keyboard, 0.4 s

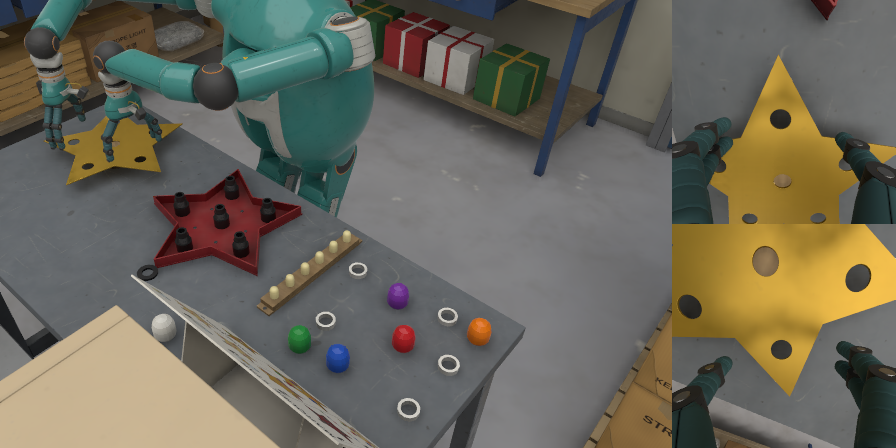R -675 870 1350, 0 100 0, -16 0 -99, 114, tips 0 -66 145, 12 65 147, -12 65 147. L -493 868 1281, 2 100 0, -69 1 -73, 114, tips 0 66 146, 12 -65 147, -12 -65 147. Base. Camera 948, 1 66 75, 100 -1 0

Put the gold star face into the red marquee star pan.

R> d1 f4 w1 L> f4 w1 x1
